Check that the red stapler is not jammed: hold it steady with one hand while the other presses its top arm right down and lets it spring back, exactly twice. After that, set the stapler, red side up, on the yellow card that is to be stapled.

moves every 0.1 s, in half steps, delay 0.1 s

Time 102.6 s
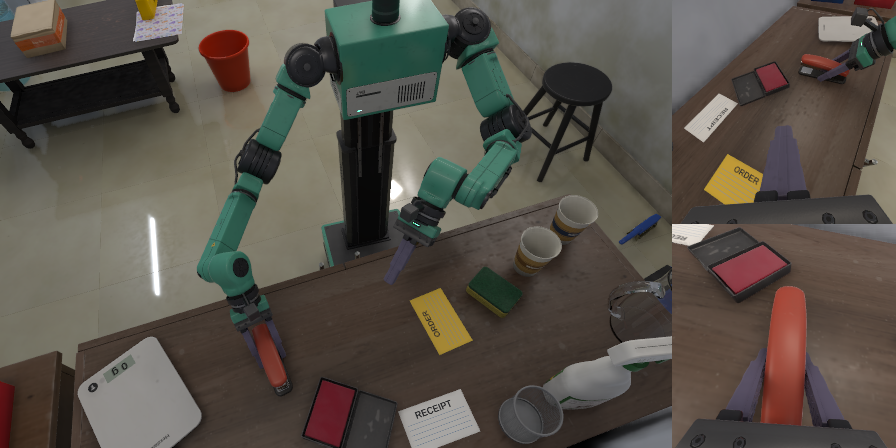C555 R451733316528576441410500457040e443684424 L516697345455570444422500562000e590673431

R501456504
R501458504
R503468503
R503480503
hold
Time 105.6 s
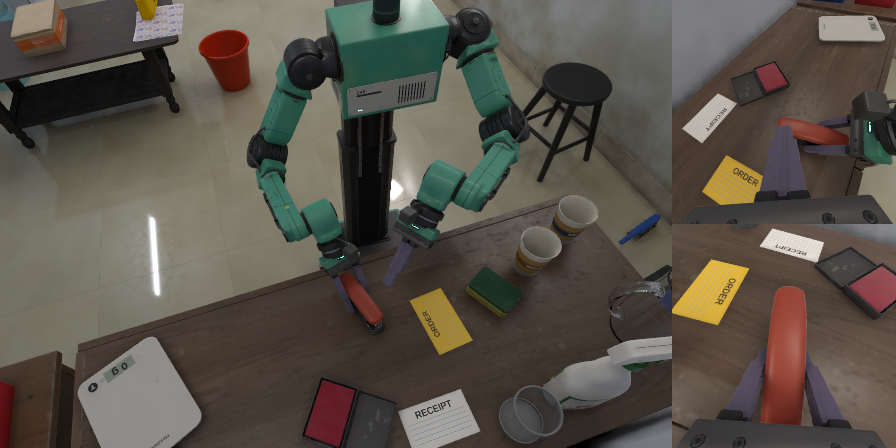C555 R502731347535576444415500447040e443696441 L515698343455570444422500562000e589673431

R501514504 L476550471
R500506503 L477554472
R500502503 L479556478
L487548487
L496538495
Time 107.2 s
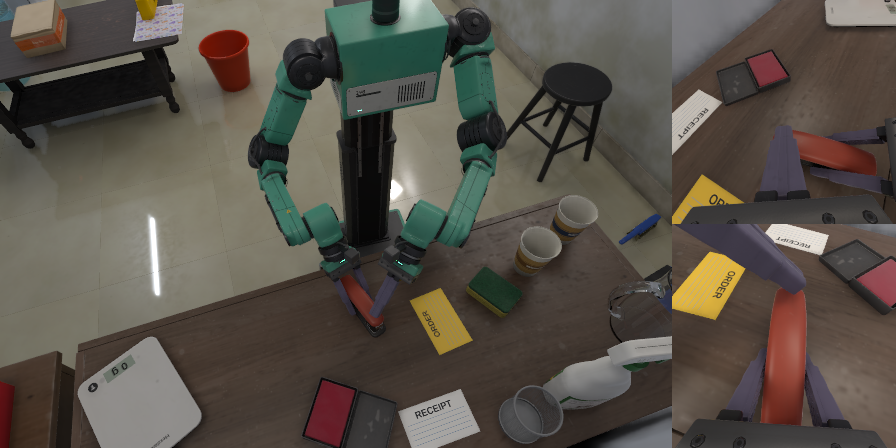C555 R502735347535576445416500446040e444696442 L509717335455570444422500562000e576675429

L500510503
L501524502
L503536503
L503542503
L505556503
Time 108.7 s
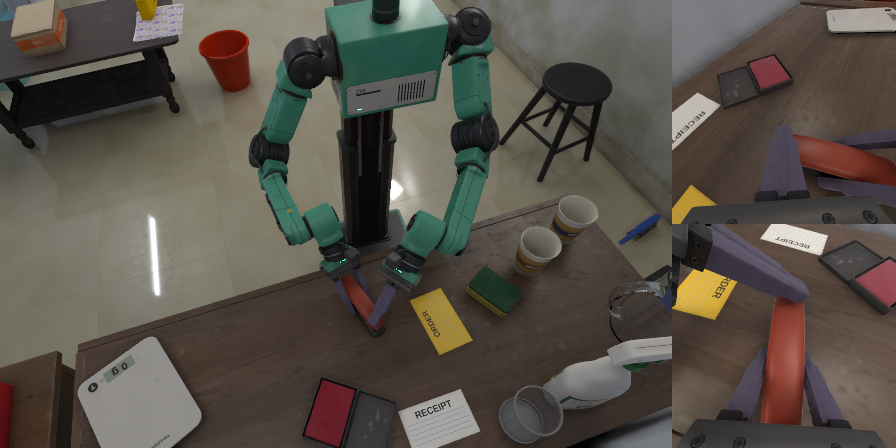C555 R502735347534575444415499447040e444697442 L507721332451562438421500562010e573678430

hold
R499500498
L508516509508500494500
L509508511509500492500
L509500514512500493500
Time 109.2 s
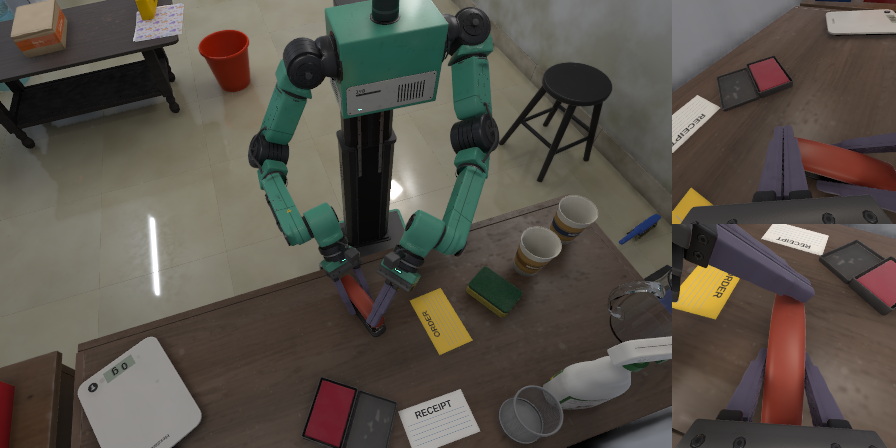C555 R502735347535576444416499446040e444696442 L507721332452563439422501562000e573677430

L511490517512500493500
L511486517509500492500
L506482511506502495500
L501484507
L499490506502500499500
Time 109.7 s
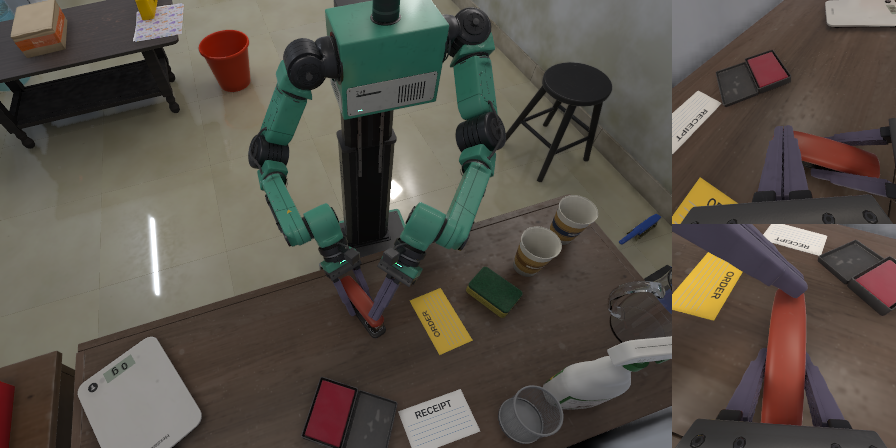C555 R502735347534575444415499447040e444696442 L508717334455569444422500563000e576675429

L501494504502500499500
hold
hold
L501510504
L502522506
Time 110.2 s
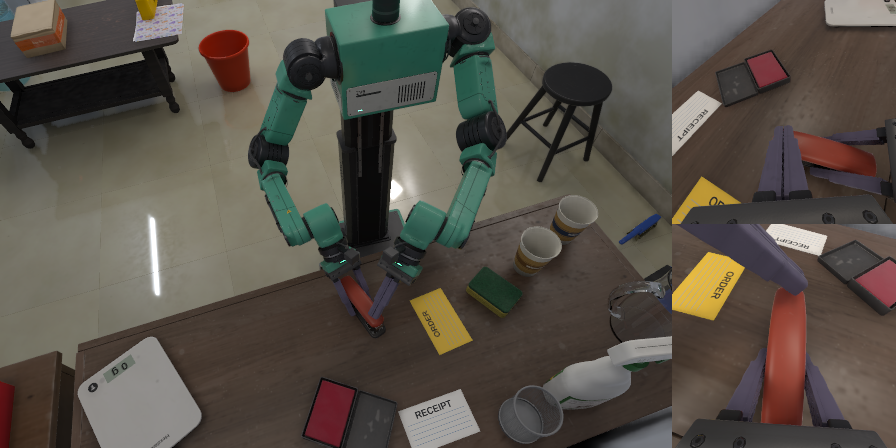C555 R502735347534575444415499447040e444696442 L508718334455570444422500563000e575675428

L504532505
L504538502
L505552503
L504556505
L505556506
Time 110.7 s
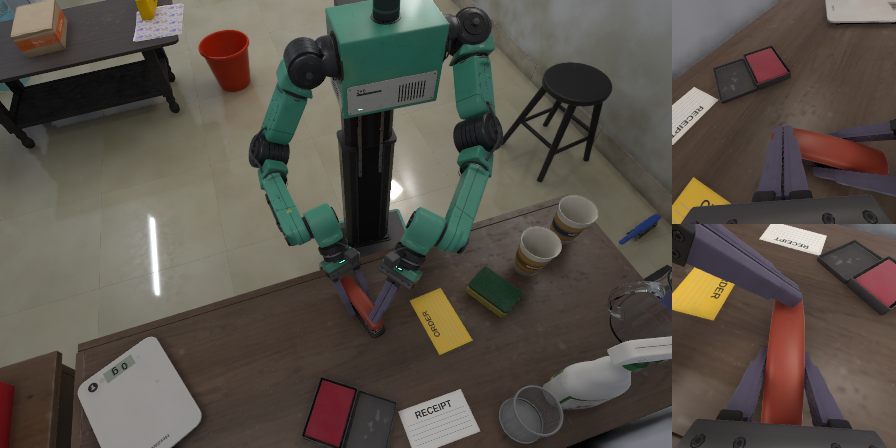C555 R502735347534575444415499447040e444696442 L508723334453567442422500563000e574677430

R501500502 L508556506
hold
L507548512
hold
hold
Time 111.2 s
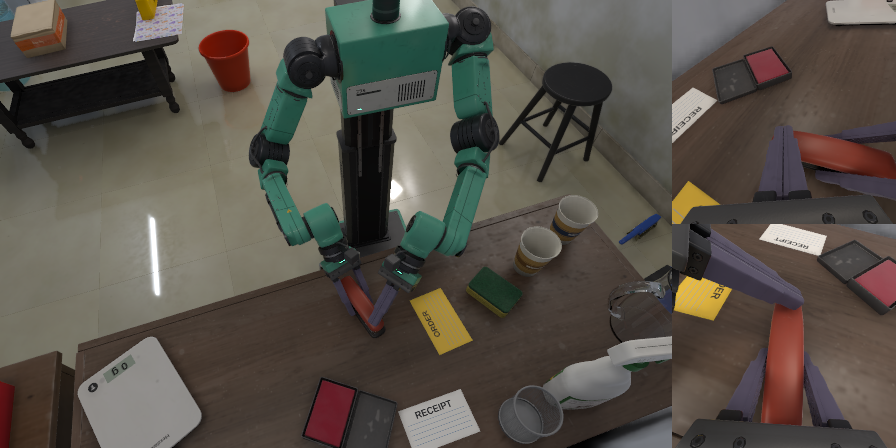C555 R502735347534575444415499447040e445696442 L508724333453565441422500562000e573677430

L509530514
L507510515
L506488513
L506474511
L505468506
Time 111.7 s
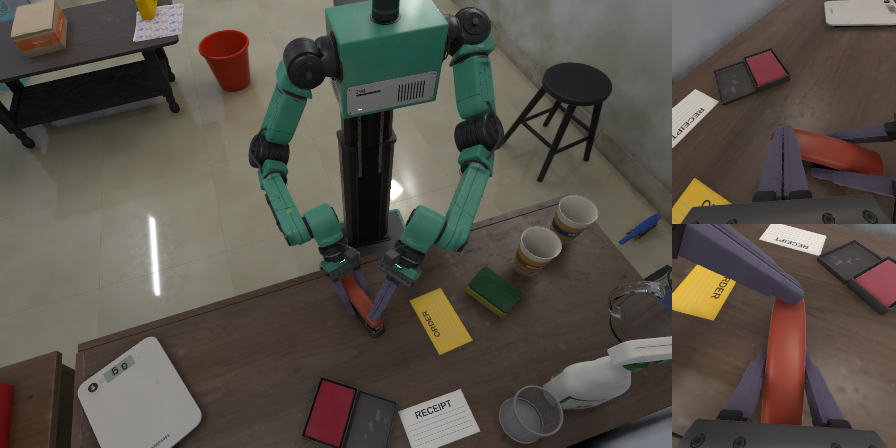C555 R502735347534575444415499447040e444697442 L508719335455569443422500563000e576676429

L501464504
L501476504
L503492503500500500500
hold
hold
L508478509500498500500
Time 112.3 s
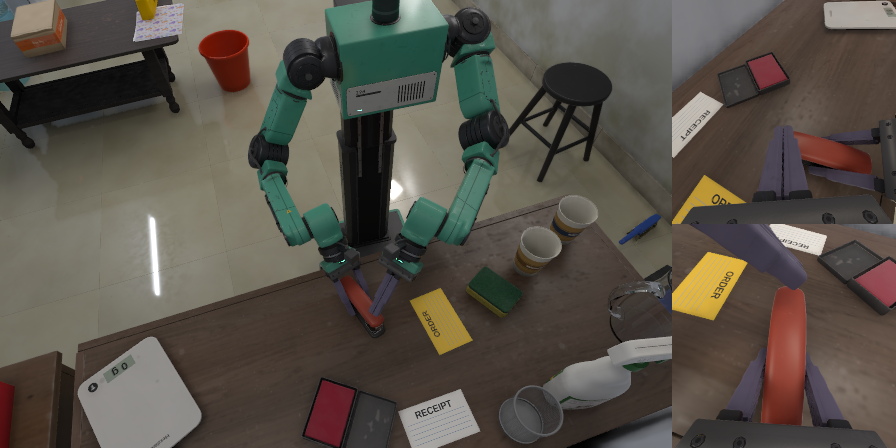C555 R502735347534575444415499447040e444696442 L509715335455569444422500563000e577674428

L517454517500494500500
L532434526500490500500
L545422530500490500513e550492508
L555418535501488502500
L560418536501488502522
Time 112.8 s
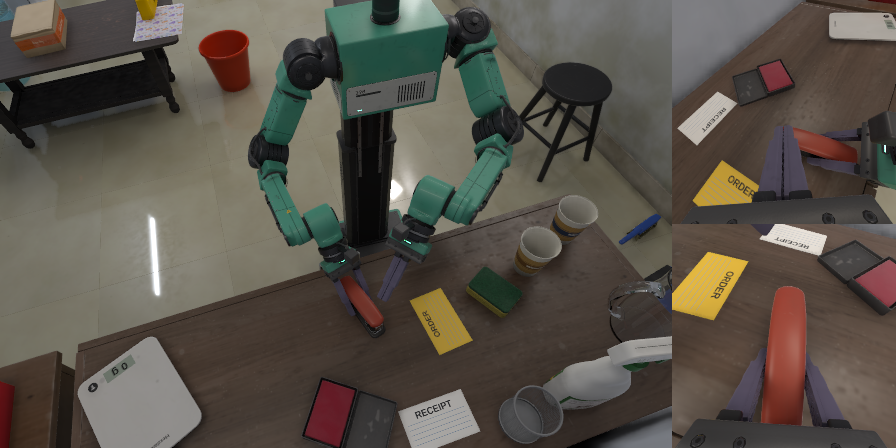C555 R502735347534575444415499447040e444696442 L516700340459569441418500557013e589672430

L563422536500488500500
L567426538502488499513
L571430540502488499500
L573434541500488500514
R501494502 L575440542500488500500
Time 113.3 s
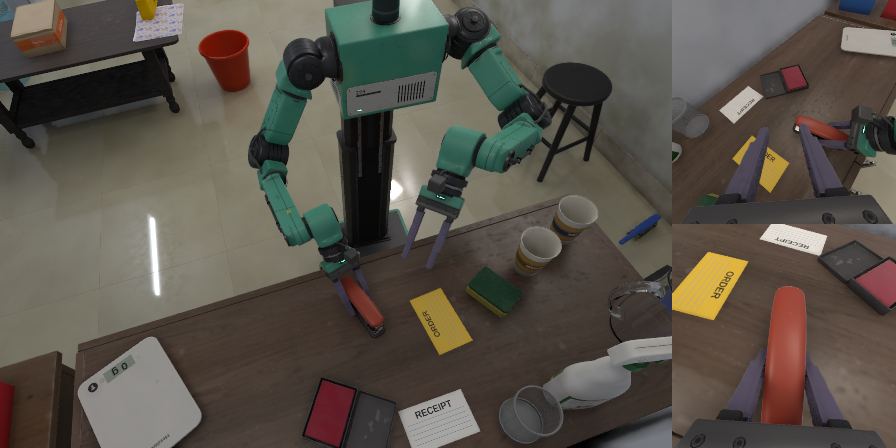C555 R502735347534575444415499447040e444696442 L532681349466569437412500548040e601668433

R501486502 L579444544503488500513
R501474502 L584450545503488500500
R500468503 L583458548500488500513
R501464504 L578468548500490500500
R501466504 L568478542502490499500
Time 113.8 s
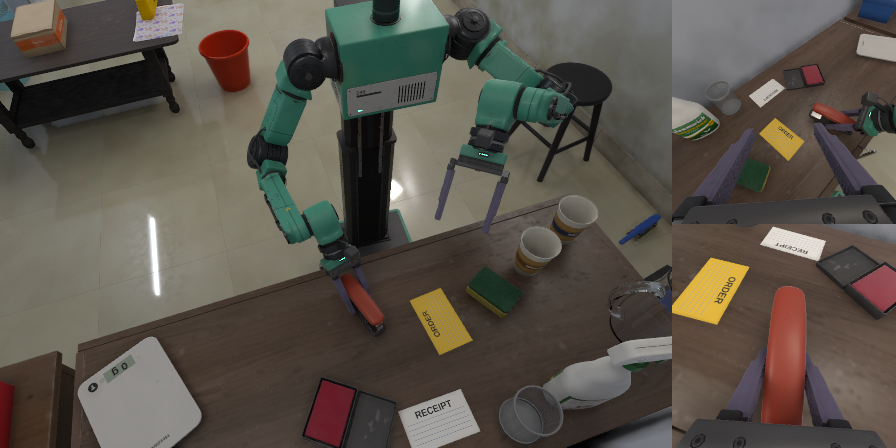C555 R502730347534576444415499447040e443695441 L555667362473569433407500536080e618662446

R501472502 L551490531
R500482500 L534496519500496500500
R498490501 L516498510
R498494501
hold
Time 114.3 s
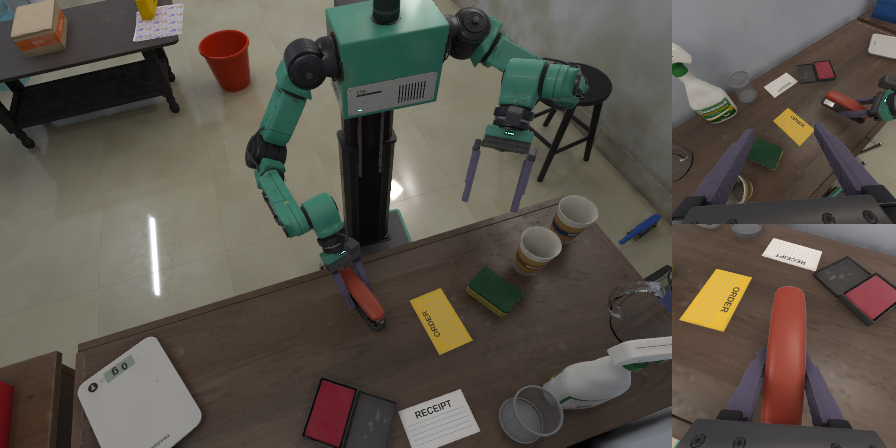C555 R502725347534576444415499447040e443695440 L565665368477569432405500532080e622662452

hold
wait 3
L498500504
hold
hold
hold
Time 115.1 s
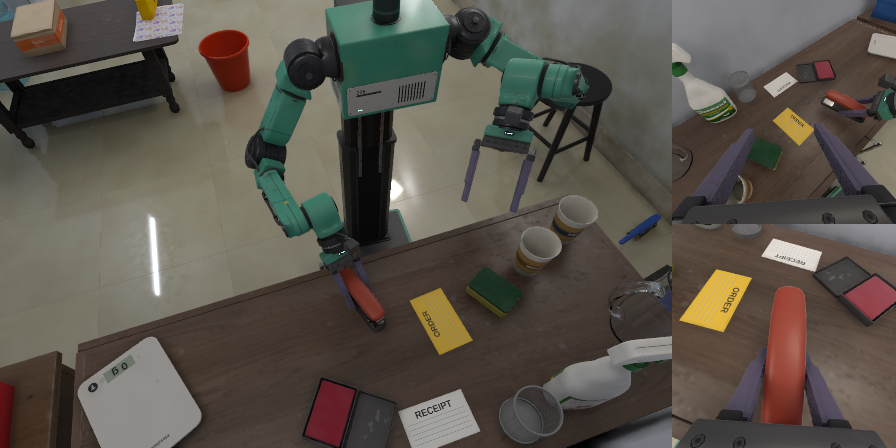C555 R502725347534576444415499447040e443695440 L565665368477569432405500532080e622662452

R520494499
R542490494
R566486490
R585486487500498500500
R597488486e572506459
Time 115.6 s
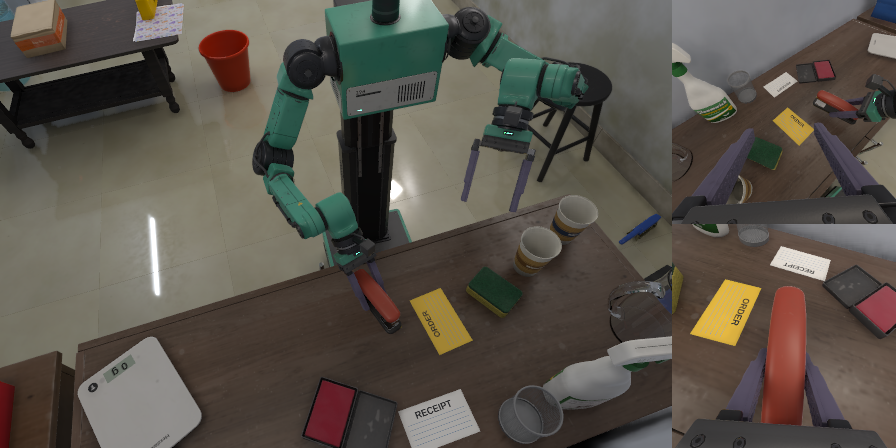C555 R513724344534576444415499447040e448695435 L564665368477569432405500532080e622662452

R597492486 Le493506495
R598498487e564492458
R595506487499498498500e548476451
R588520488e539468450
R574534489e534468457
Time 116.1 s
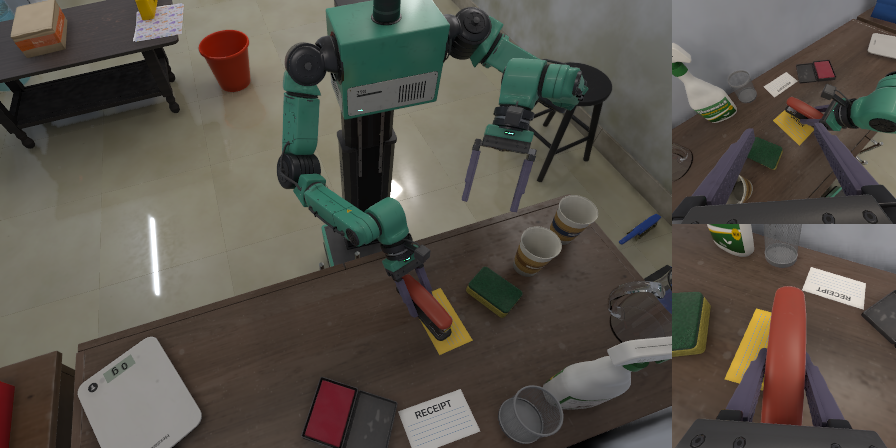C555 R542725340535576445416499446040e467692421 L565665368477569432405500532080e622662451

R545540495e521478472
R517536499e511492488
R503524503
R498514504
R498508504
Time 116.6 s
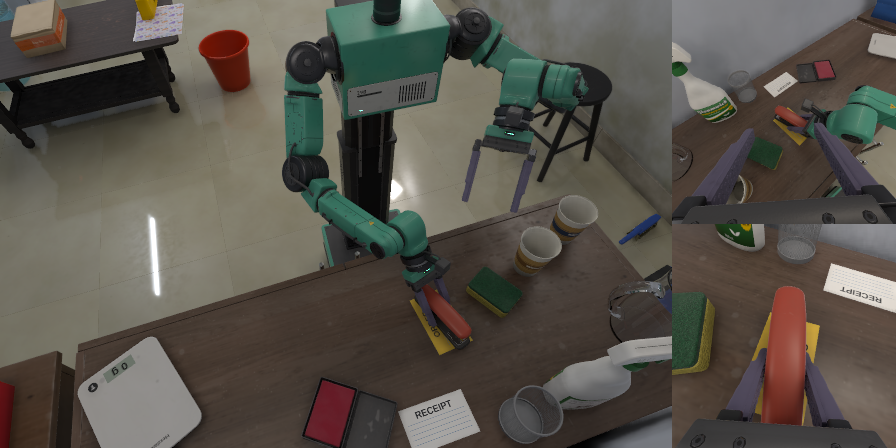C555 R548733338535576445416499445040e470690418 L565665368477569432405500532080e622663451

hold
R498500501
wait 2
R498500501500500500525
L498498501
hold
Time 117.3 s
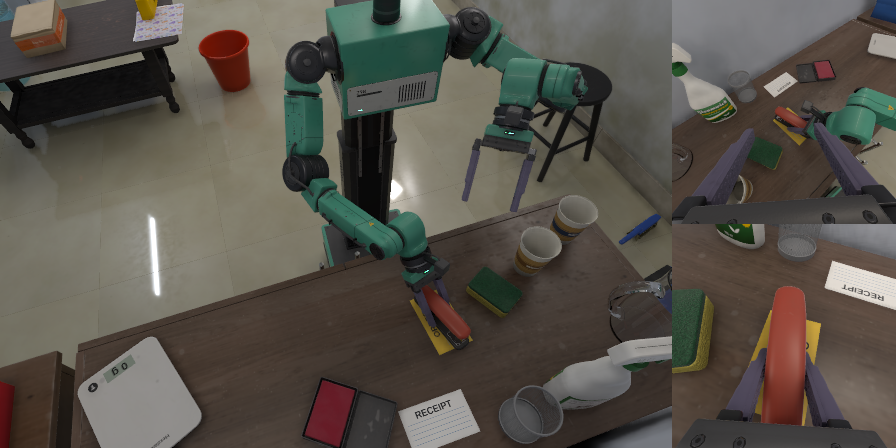C555 R548734339535576445416499445040e471690418 L565665368477569432405500532080e622663451

hold
hold
hold
R495486507500500500505
R488466517
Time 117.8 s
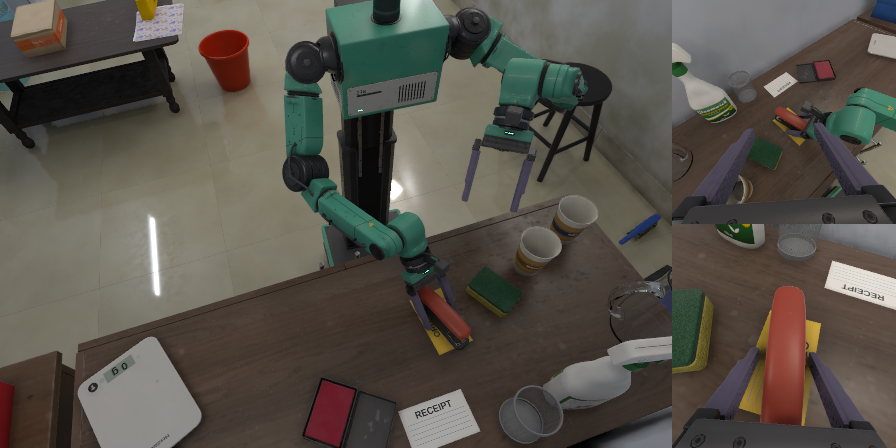C555 R548733339535576445416500445070e470690418 L565665368476569432405500532080e622662451

R483442527500500500507
R478426531
R478416531500500500503
R480412529
R485418525
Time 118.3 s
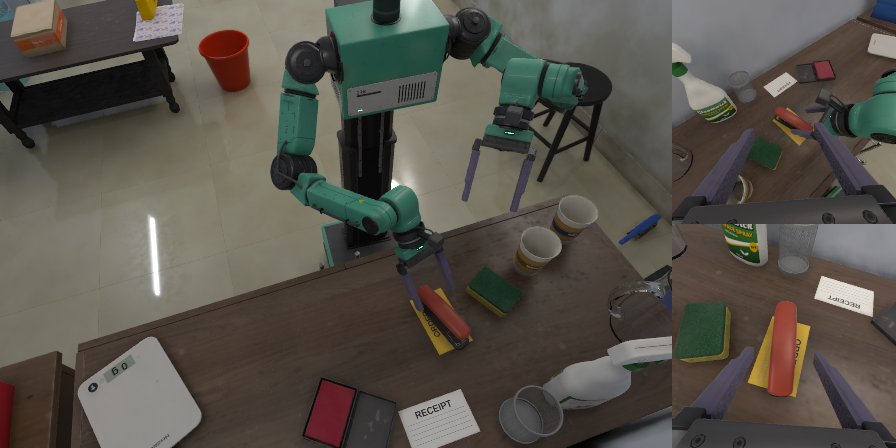C555 R543714346536575445416500445080e462688417 L565665368476569432405500532080e622662451

R488434520
R492456512
R495480507
hold
hold
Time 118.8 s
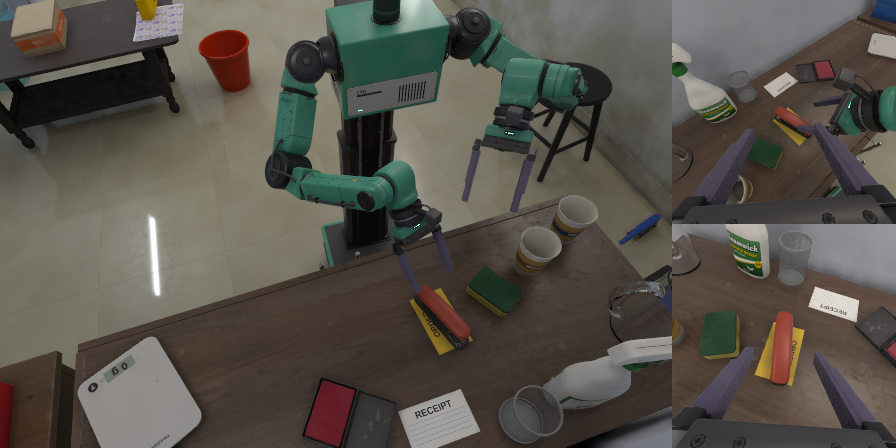C555 R541705349536576445416500445080e461685415 L565665368477569432405500532080e622662451

hold
hold
R498498501
hold
hold
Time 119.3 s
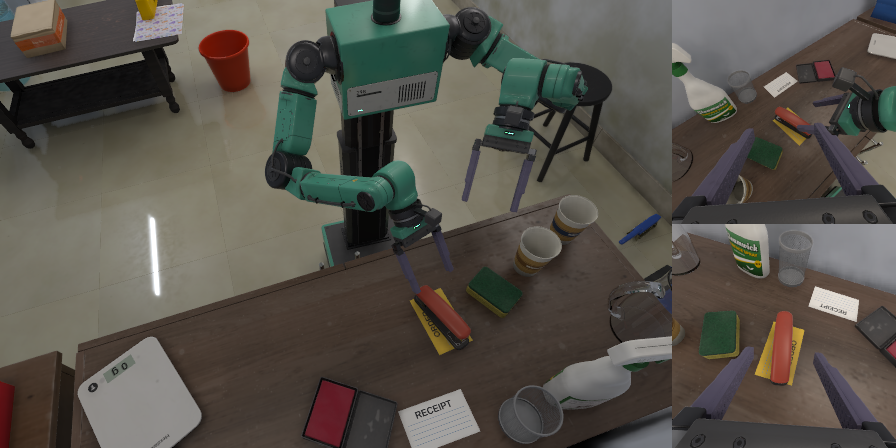C555 R541705349536576445416500445080e461685415 L565665368477569432405500532080e622662451

hold
hold
hold
hold
hold
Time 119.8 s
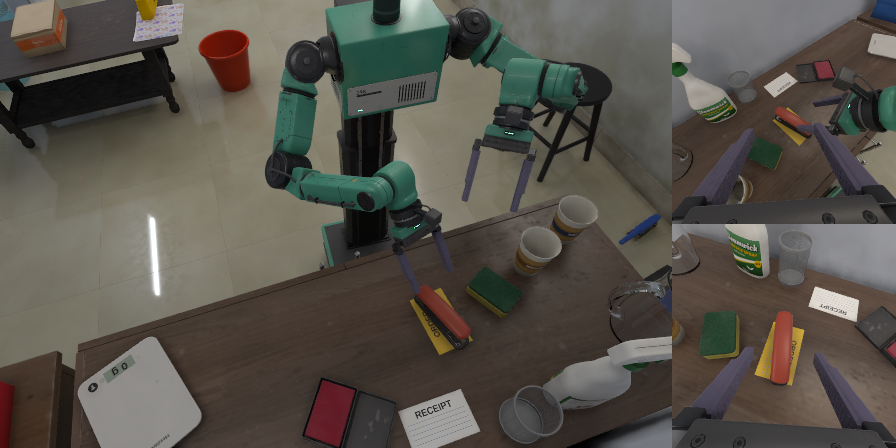C555 R541705349536576445416500445080e461685415 L565665368477569432405500532080e622662451

done
